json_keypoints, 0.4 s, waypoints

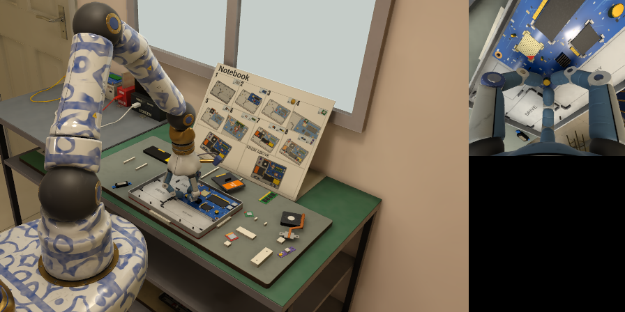R 457 64 34, 5 -6 -100, -99 -17 -4, 17, tips 0 -16 133, 15 6 133, -13 10 132. Base. Camera -360 -677 812, 70 51 -50, 61 -79 7
{"arm": {"points": [451.6, 70.8, 153.6, 475.1, 67.0, 34.6, 438.9, 60.9, 33.3], "thumb": [0.0, -16.3, 132.5], "index": [15.3, 6.2, 133.0], "middle": [-12.5, 10.2, 132.4]}, "base": [0.0, 0.0, 0.000]}

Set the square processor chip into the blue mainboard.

{"arm": {"points": [451.7, 71.0, 156.4, 475.5, 67.3, 37.3, 438.6, 61.0, 36.0], "thumb": [0.0, -17.0, 132.5], "index": [15.2, 7.8, 132.9], "middle": [-14.6, 8.7, 132.4]}, "base": [0.0, 0.1, 0.000]}
